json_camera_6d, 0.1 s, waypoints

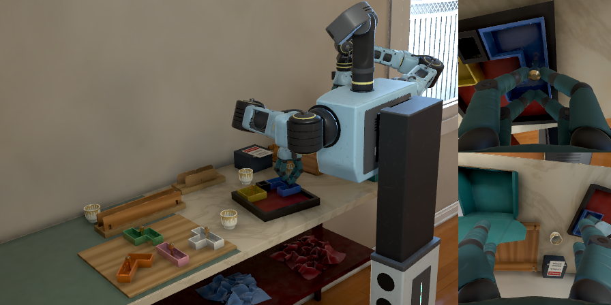R 421 -171 2069, 6 94 34, -72 28 -64, 112, tips 19 -66 131, 19 66 131, -19 66 131, -19 -66 131. L 219 96 2062, 3 95 31, 95 -13 30, 8, tips 19 12 130, 19 -12 130, -19 -5 131, -19 5 130. Base. Camera 872, -6 -94 -34
{"right": {"position": [0.421, -0.171, 2.069], "rotation": [0.692, 0.207, -0.692, -0.719, 0.276, -0.637], "gripper": 0.112, "thumb": [0.019, -0.066, 0.131], "index": [0.019, 0.066, 0.131], "middle": [-0.019, 0.066, 0.131], "ring": [-0.019, -0.066, 0.131]}, "left": {"position": [0.219, 0.096, 2.062], "rotation": [-0.325, -0.289, 0.901, 0.945, -0.128, 0.300], "gripper": 0.008, "thumb": [0.019, 0.012, 0.130], "index": [0.019, -0.012, 0.130], "middle": [-0.019, -0.005, 0.131], "ring": [-0.019, 0.005, 0.130]}, "base": [0.000, 0.000, 0.000]}

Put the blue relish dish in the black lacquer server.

{"right": {"position": [0.421, -0.171, 2.068], "rotation": [0.692, 0.208, -0.691, -0.719, 0.277, -0.637], "gripper": 0.112, "thumb": [0.019, -0.066, 0.131], "index": [0.019, 0.066, 0.131], "middle": [-0.019, 0.066, 0.131], "ring": [-0.019, -0.066, 0.131]}, "left": {"position": [0.219, 0.102, 2.064], "rotation": [-0.328, -0.283, 0.901, 0.944, -0.134, 0.301], "gripper": 0.000, "thumb": [0.019, -0.005, 0.121], "index": [0.019, 0.016, 0.112], "middle": [-0.019, 0.024, 0.111], "ring": [-0.019, -0.023, 0.111]}, "base": [0.000, 0.000, 0.000]}
